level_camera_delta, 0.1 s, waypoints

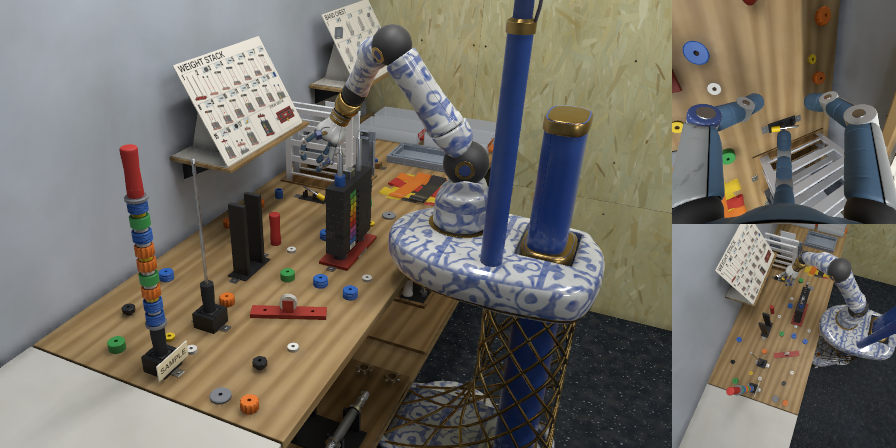R -65 743 1835, -48 88 8, -43 -31 85, 50, tips 0 -33 147, 29 16 147, -28 16 147. Base. Camera 955, 0 46 89, 100 0 0

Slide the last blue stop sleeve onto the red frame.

R487571585492519523499t500500500i500500500m500500500 B500499500
